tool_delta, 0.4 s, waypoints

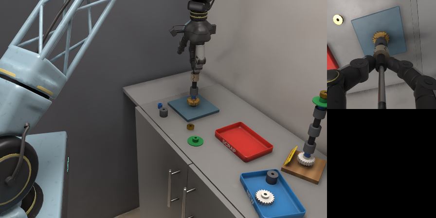R 122 525 1147, 0 100 1, -20 -1 98, 13, tips 0 -20 176, 30 122 160, 0 16 178, -30 124 157. Camera 1514, 0 53 85, 100 -1 0

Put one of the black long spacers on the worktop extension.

R500501492500500500487t500506497i500489509m500488495r500487510
